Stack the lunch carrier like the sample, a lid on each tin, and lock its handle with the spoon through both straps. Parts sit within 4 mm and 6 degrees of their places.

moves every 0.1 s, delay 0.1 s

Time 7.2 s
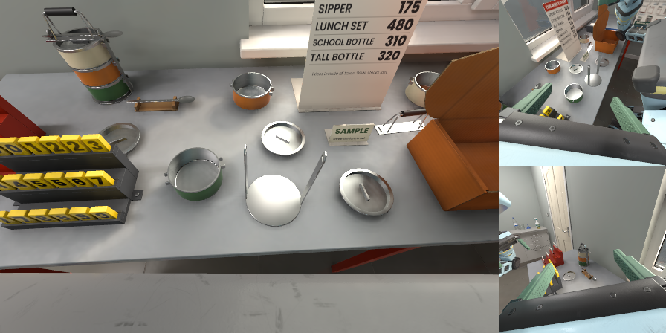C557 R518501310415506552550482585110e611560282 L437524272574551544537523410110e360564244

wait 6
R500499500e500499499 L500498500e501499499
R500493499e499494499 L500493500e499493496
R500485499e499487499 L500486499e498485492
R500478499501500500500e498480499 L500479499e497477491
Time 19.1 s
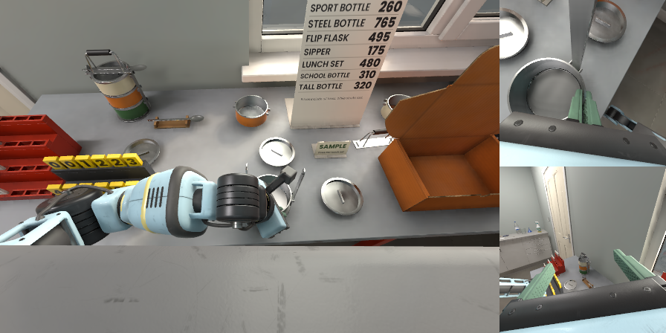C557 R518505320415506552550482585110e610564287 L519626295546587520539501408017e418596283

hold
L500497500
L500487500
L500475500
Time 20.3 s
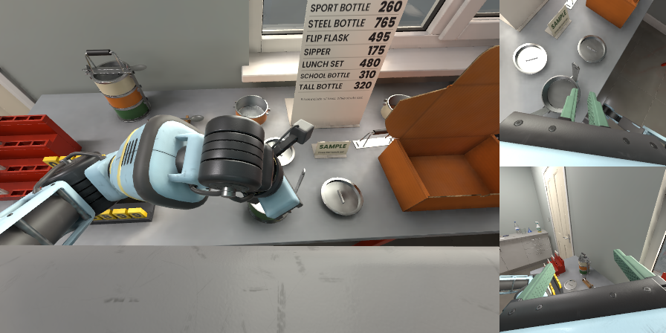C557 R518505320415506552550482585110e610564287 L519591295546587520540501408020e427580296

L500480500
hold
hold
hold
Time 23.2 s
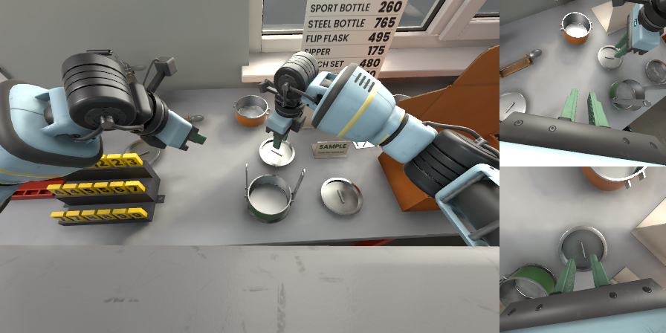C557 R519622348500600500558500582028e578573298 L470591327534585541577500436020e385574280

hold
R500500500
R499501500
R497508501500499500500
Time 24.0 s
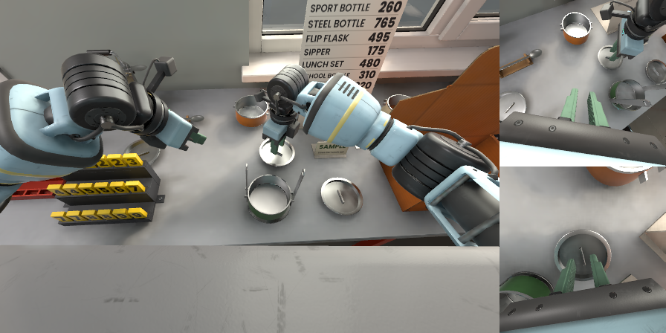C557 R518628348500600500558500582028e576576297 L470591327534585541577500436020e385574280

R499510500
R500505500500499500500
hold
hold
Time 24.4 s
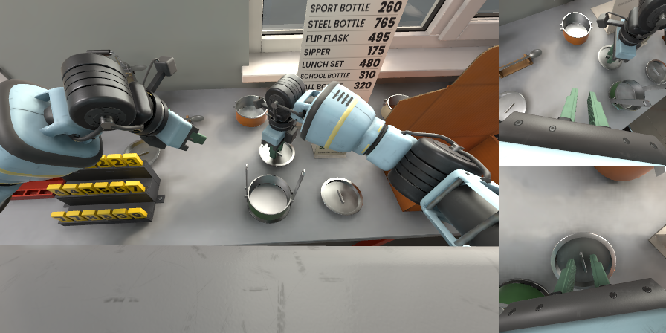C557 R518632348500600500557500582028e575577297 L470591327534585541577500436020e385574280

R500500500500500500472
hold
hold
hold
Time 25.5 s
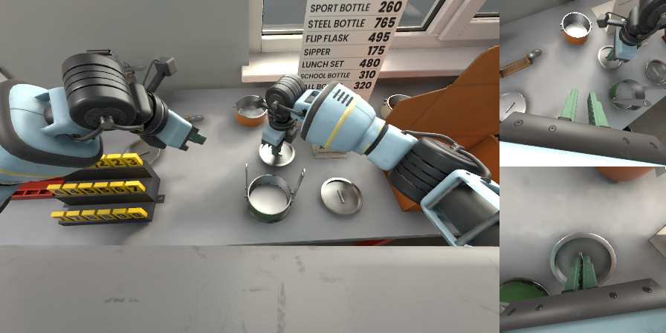C557 R518629348500600500557500582004e576575297 L470591327534585541577500436020e385574280

R503456492500491500500
R503450489500490501500
R503450486500489500500e514471507
R502451483499489500500e516460508
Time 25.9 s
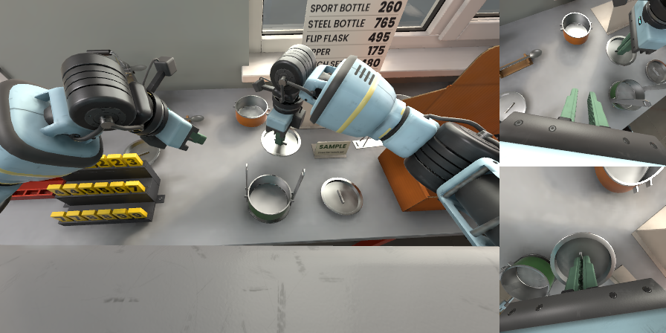C557 R519609344500600501545499589004e582565300 L470591327534585541577500436020e385574280

R502452479499489500500e517453506
R501456473499489500500e517454503
R499461467499489500500e515459500
R496471459499489500500e511470498
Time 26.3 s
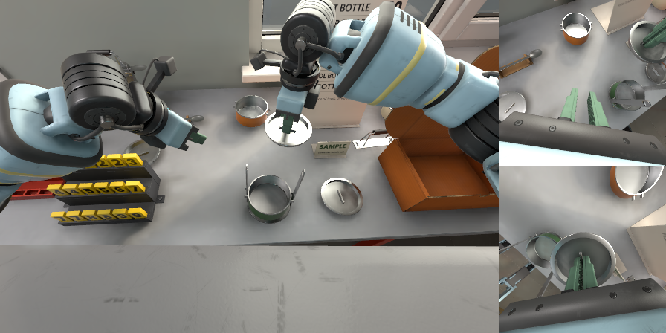C557 R519589333500600501529499596004e589546301 L470591327534585541577500436020e385574280

R493479455500489500500e507482498
R492493458499491500500
R493502466499493500500
R495503481
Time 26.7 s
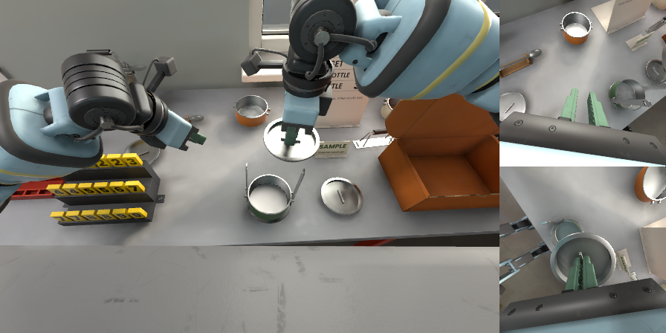C557 R517582315500600501514499599004e591542301 L470590327534585541577500436020e385574280

R498501494
hold
hold
R490503505500499500500
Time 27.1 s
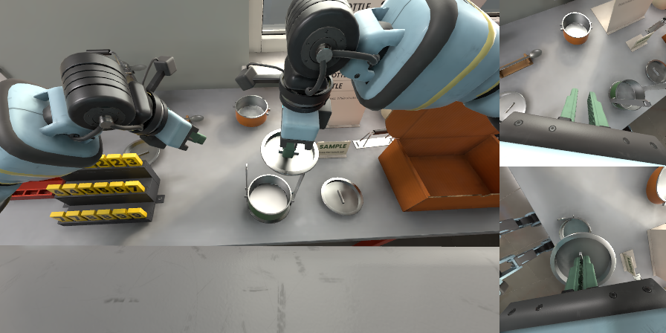C557 R516582311500600500512500599004e591542301 L470590327534585541577500436020e385574280

R481507508500498500500
R485514505
R494520500
R499520495
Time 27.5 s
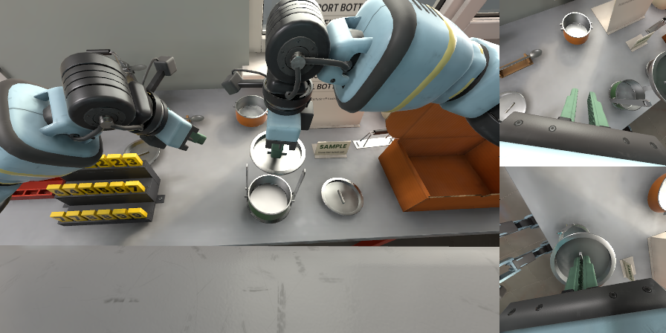C557 R511588313500600500511500599004e586545302 L471590327534585541577500436020e385574280

R500516491
R499513489
R498510488
R499509490
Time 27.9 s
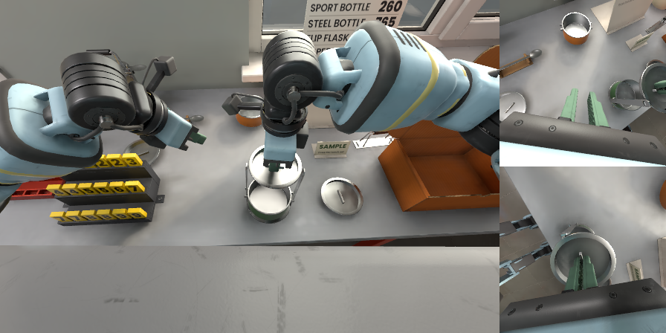C557 R510594309500600501511500599004e586549302 L470590327534585541577500436020e385574280

R499512493
R500521497
R500529499
R500535500
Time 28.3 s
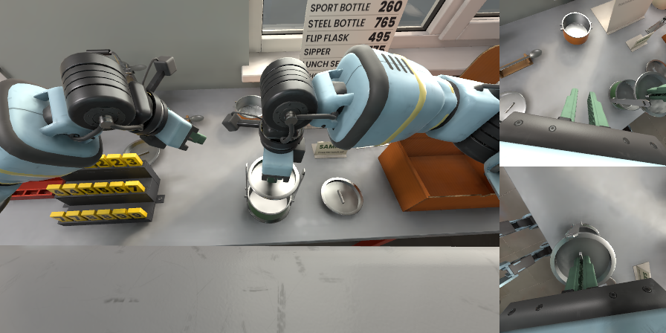C557 R510603307500600500511500599004e587554301 L470590327534585541577500436020e385574280

R500536501
R500534501
R500530500
R500521499
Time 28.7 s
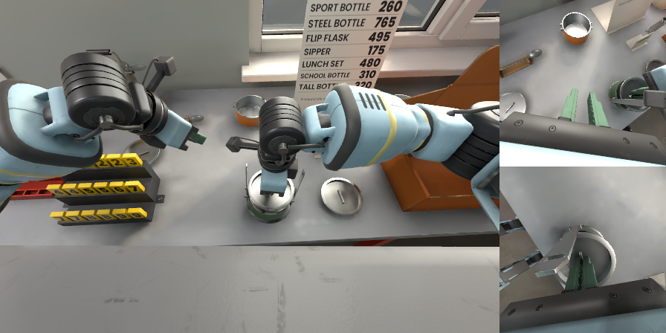C557 R510618307500600500511500599004e587562299 L470590327534585541577500436020e385574280

R500512500
R500507500
R500506500
R500508500
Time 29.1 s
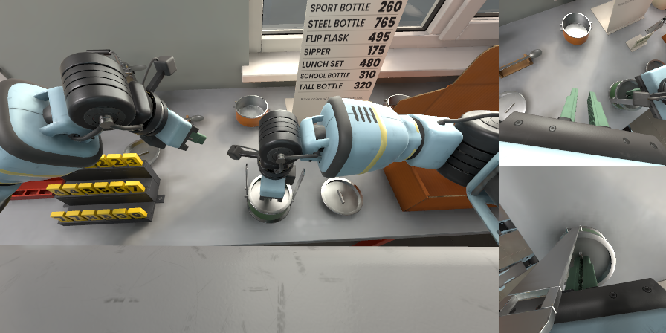C557 R510621307500600500511500599004e586563299 L470590327534585541577500436020e385574280

R500510500
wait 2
R500505500
R500501500e500497501
R500500500
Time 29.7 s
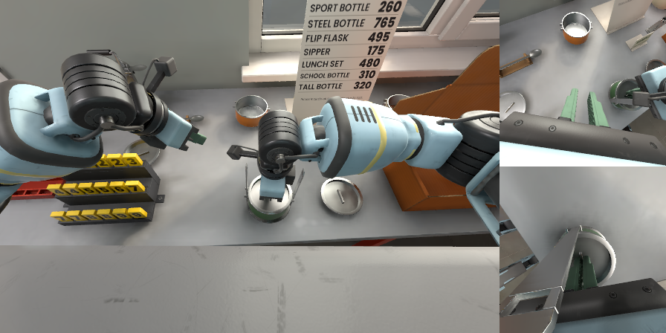C557 R510621307500600500511500599004e586563299 L470591327534585541577500436020e385574280

R500500500500500500514
R500499500
hold
hold
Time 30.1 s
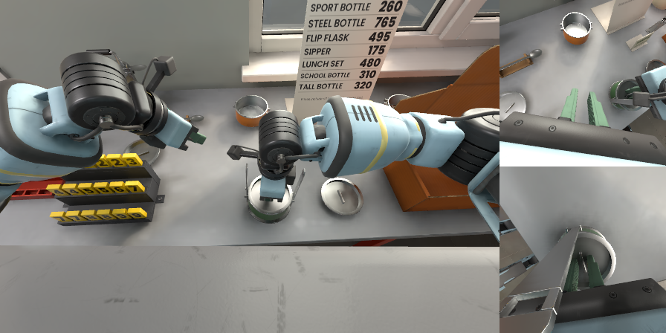C557 R510621307500600500511500599018e587562299 L470590327534585541577500436020e385574280

R500498500
R500486500
R500472500
R500462500
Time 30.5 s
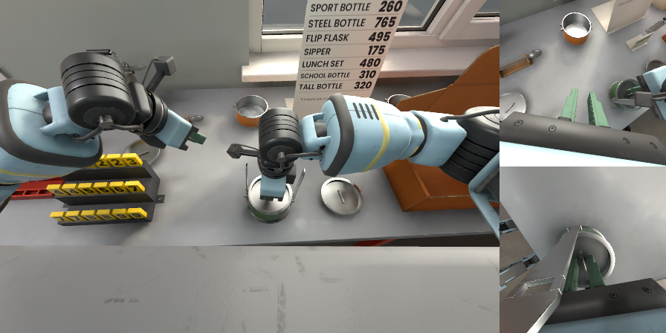C557 R510617307500600500511500599018e587559300 L470590327534585541577500436020e385574280

R499457500
R500455501
R500456500
R500458500
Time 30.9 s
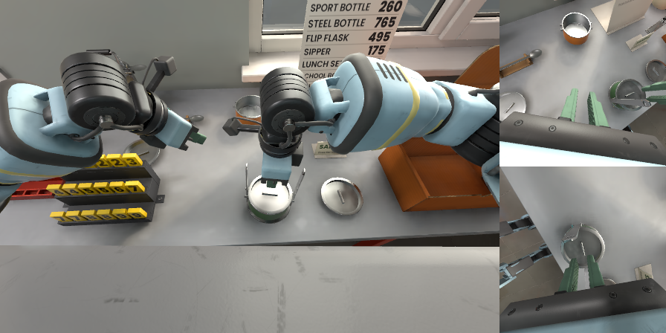C557 R510598307500600501511499599018e586549302 L470590327534585541577500436020e385574280

R500464500
R500479500
R500493500
hold
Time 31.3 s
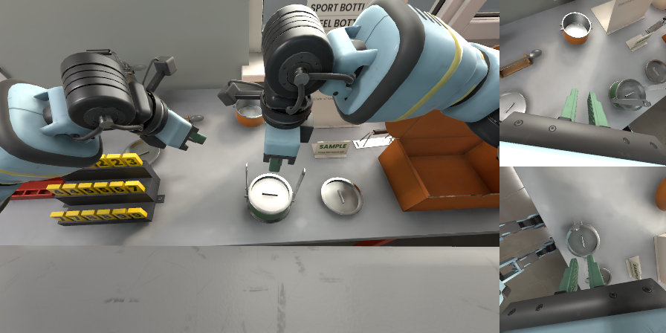C557 R510585307500600501510499599018e586544303 L470590327534585541577500436020e385574280

hold
R502492513501505503512
R503484526501511505500
R503488537501514507500
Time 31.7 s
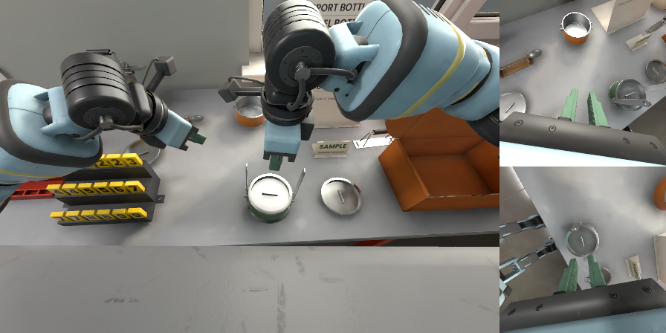C557 R510582311497600501516499599030e588543302 L470590327534585541577500436020e385574280

R499498543502516508500
R495508544503517507500e500504500
R490516543503516507500
R487520542504516507500
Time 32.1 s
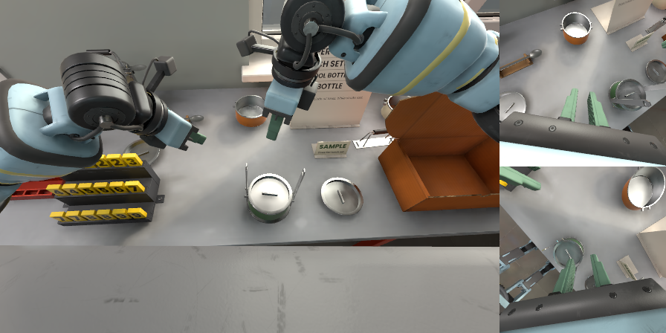C557 R509583329487599506539500592030e587545302 L470590327534585541577500436020e385574280

R486521541505517507500
R486522541505517507500
R485523541506516507500
R484523540506516506500
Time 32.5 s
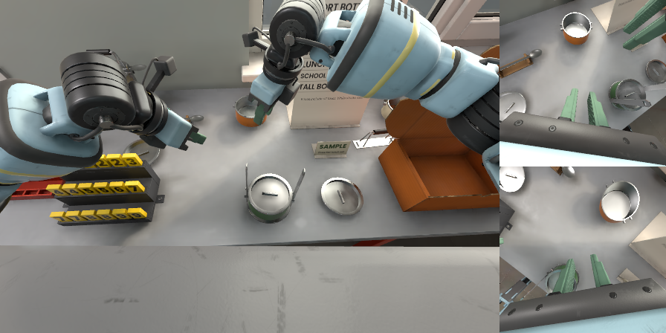C557 R503592348479597516561500579030e581551303 L470590327534585541577500436020e385574280

R483523540506517506500
R483523540507517506500
R483523539508516505500
R483523538508516504500
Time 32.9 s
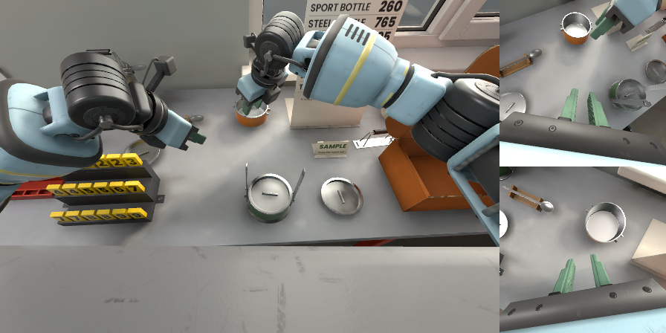C557 R496602366477593530579500561030e570556304 L470590327534585541577500436020e385574280

R482523538508516504500
R483522534507515504500
R485518528506513503500
R491511516504507502500
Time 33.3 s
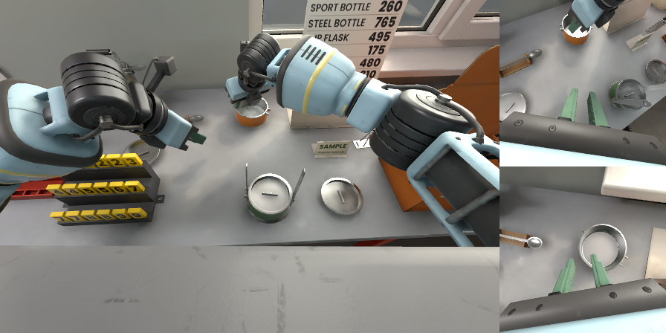C557 R489611381480588544591500541030e554560304 L470590327534585541577500436020e385574280

R496504504502502500500
hold
R499499500501500500500
R499500500
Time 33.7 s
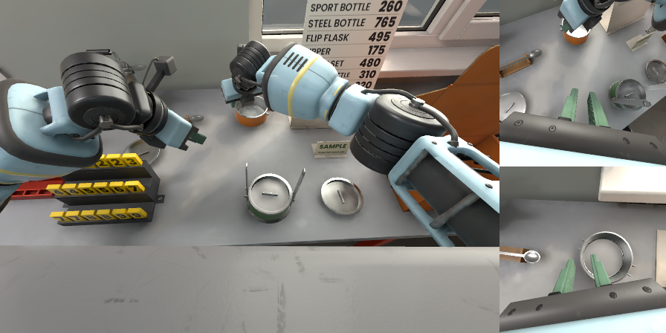C557 R488613384482586547593500537030e552560304 L470590327534585541577500436020e385574280

hold
R500502500
R497510501
R494519502
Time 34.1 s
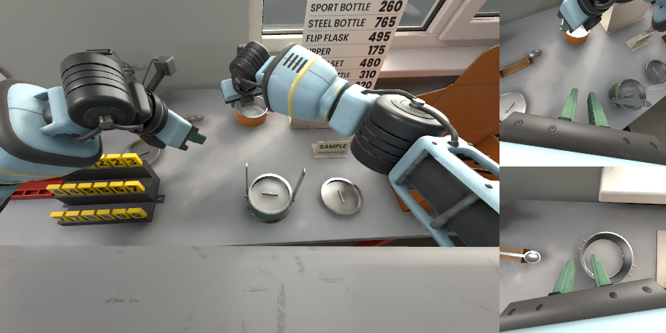C557 R487614384481586547593500537030e551561303 L470590327534585541577500436020e385574280

R494523502
R497523503
R498519503
R499513502
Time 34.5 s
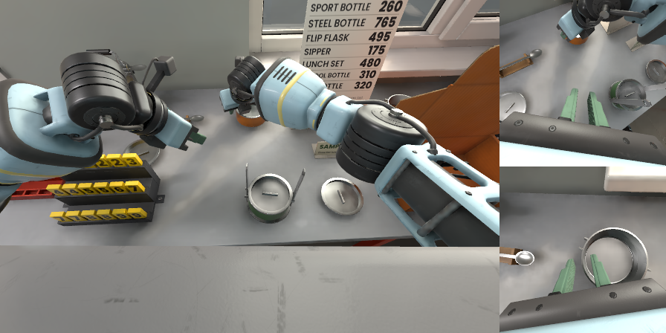C557 R485624385481586547593500537030e545564301 L470590327534585541577500436020e385574280

R499507501
hold
R500500500
R500500500500500500470
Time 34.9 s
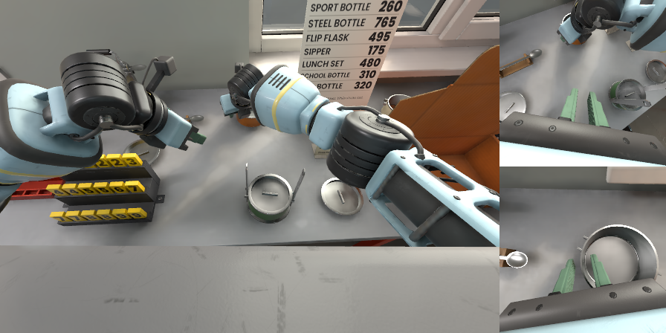C557 R485626386481586547593500537030e543565301 L470590327534585541577500436020e385574280

hold
hold
hold
hold
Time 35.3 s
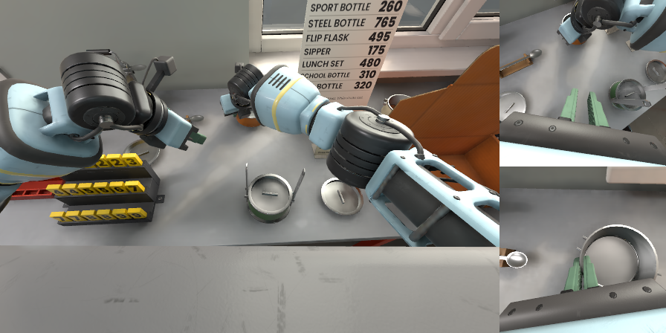C557 R485626386481586547593500537005e543565301 L470590327534585541577500436020e385574280

hold
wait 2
R501489498
R503478495500499500500
R508474488500498500500
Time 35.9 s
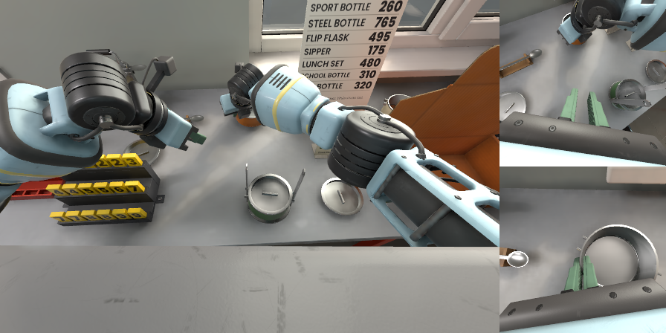C557 R485623385481586547593500537005e547564302 L470590327534585541577500436020e385574280

R513476479500498500500
R517475473500497500500
R521474466499497500500
R523473462499497500500
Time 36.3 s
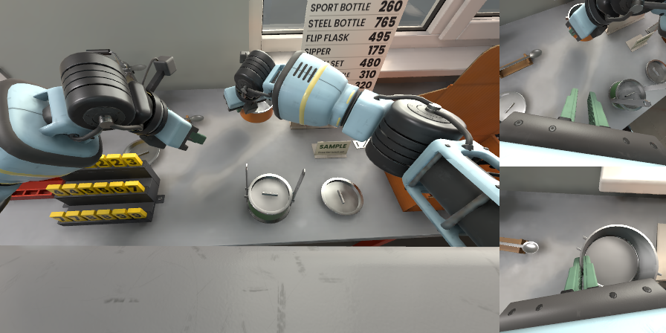C557 R491612375479586547591500541005e568561303 L470590327534585541577500436020e385574280

R524472460499496500500
R524472460499496500500
R524473460499496500500
R524474459499496500500e538487489
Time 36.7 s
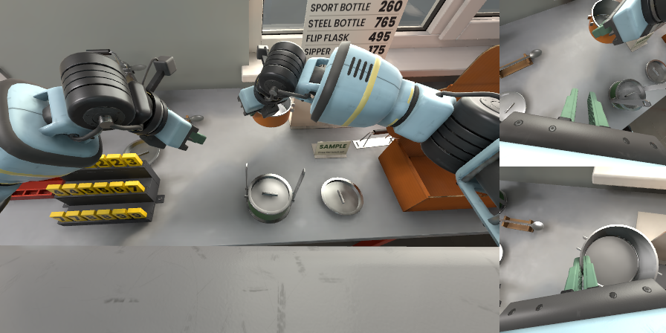C557 R502600358477586545589500546005e587557300 L470590327534585541577500436020e385574280

R525474459500496500500e536486488
R525474459500496500500e534487486
R524475459499497500500e532488485
R524473460499497500500e530486484
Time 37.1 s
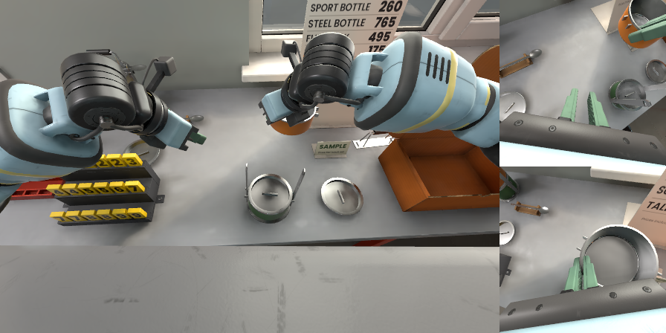C557 R513588340474586544586500551005e603552294 L470590327534585541577500436020e385574280

R524474459499496499500e529486483
R523475462500496499500e526486483
R520478467500497500500e524487483
R515483476499498500500
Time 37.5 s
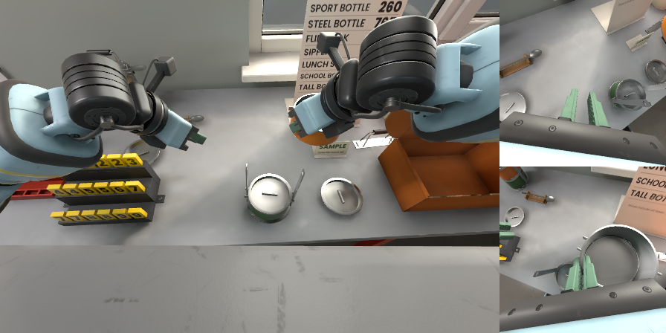C557 R524577323472586543584500555005e615546287 L470591327534585541577500436020e385574280

R507491488
hold
hold
hold
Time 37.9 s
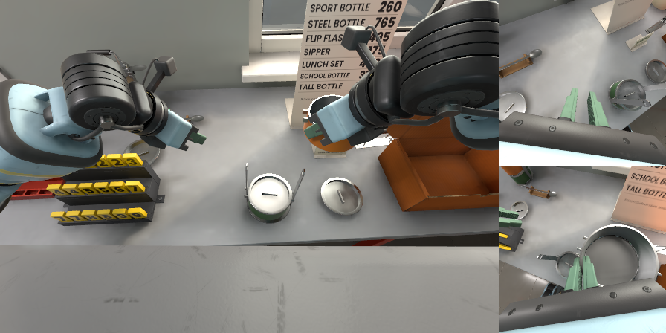C557 R526574318472586542583500556005e616545285 L470591327534585541577500436020e385574280

R486500498
R472500496
R463501495
R461502495
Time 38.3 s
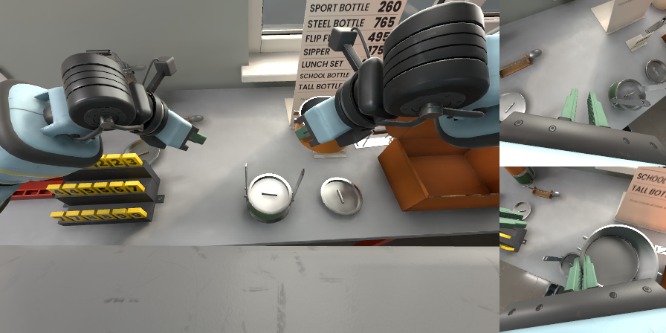C557 R518574317472586542583500556005e607545293 L470590327534585541577500436020e385574280

R462505495
R465508494
R473512493e474503512
R483515492
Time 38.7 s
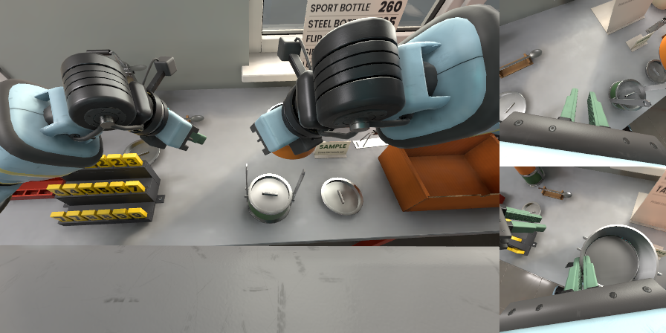C557 R502577314472586542583500556005e592546300 L470590327534585541577500436020e385574280

R491516490
R497516487
R499513486
R499510485
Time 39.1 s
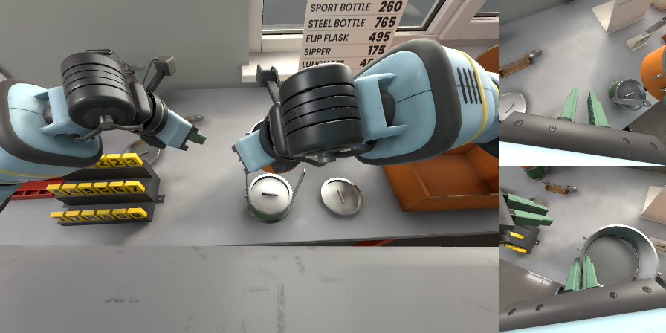C557 R499584309472586542583500556005e589550301 L470590327534585541577500436020e385574280

R498508486
R498508487
R499508489
R499508491
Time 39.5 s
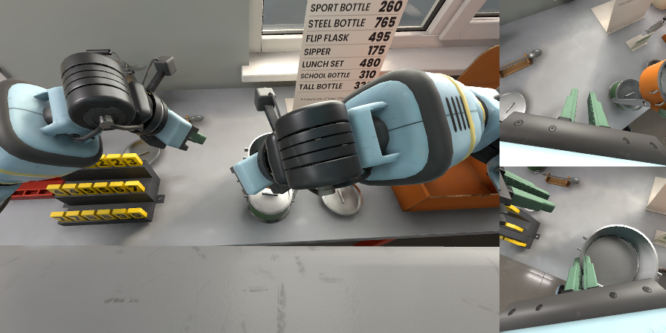C557 R498588303471586542583500556005e587553301 L470590327534585541577500436020e385574280

R500511495
R500514499
R500517500
R500521500
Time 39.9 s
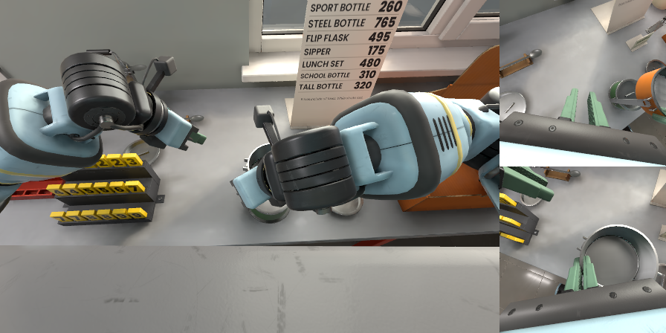C557 R498594302471586542583500556005e587557301 L470590327534585541577500436020e385574280

R500528500e503514495
R501532500e503515494
R501531500e503517494
R501527500e502516495
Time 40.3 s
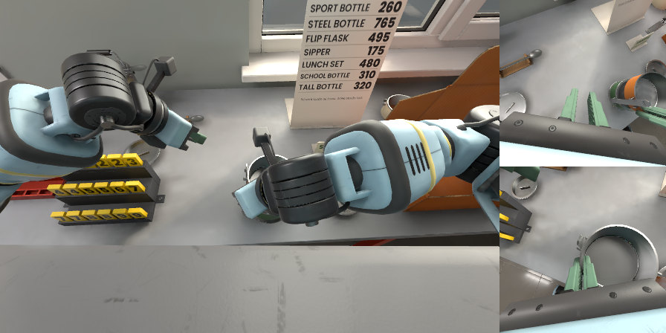C557 R498607302472586541583500556005e588564298 L470591327534585541577500436020e385575280

R500519500e501510496
R500511500
R500504500
hold
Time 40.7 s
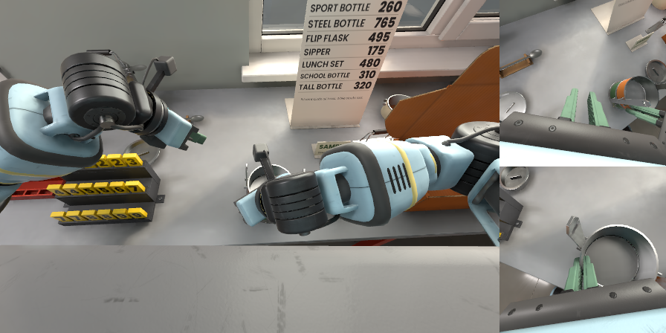C557 R498613302472586542583500556005e589567297 L470591327534585541577500436020e385574280

hold
R500501500
R499500500500500500515
hold
R500500501
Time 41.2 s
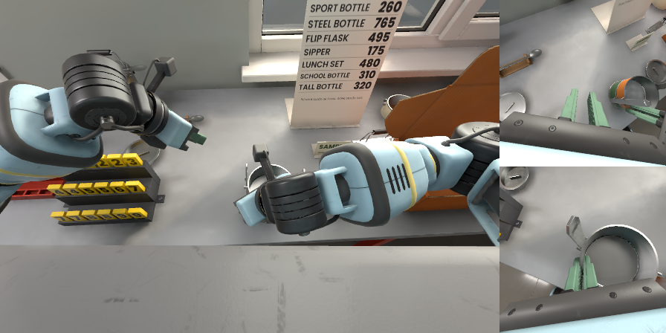C557 R498613302472586542583500556013e588567297 L470591327534585541577500436020e385574280

hold
R500498500
R500489500
R500478500
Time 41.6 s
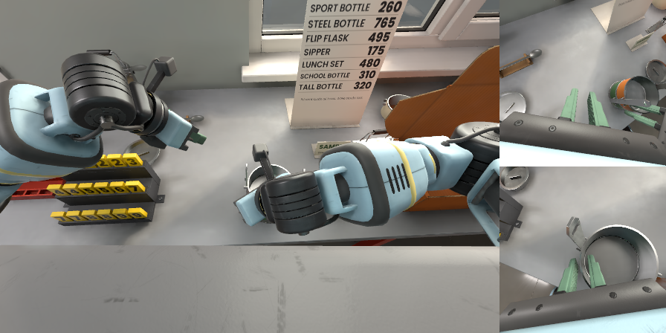C557 R498613302472586542583500556020e588566298 L470591327534585541577500436020e385574280

R500469500
R500464500e497478508
R499463500e496475508
R499463500
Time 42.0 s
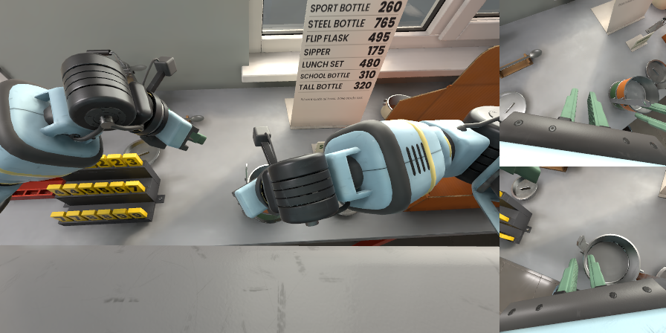C557 R498598302471586542583500556020e587557300 L470591327534585541577500436020e385574280

R500465500
R500471500
R500483500
hold
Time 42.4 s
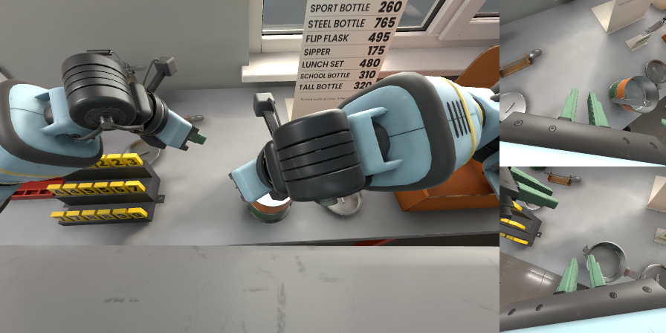C557 R498585302471586542583500556020e586550302 L470591327534585541577500436020e385574280

R500500501
R500500501
hold
hold
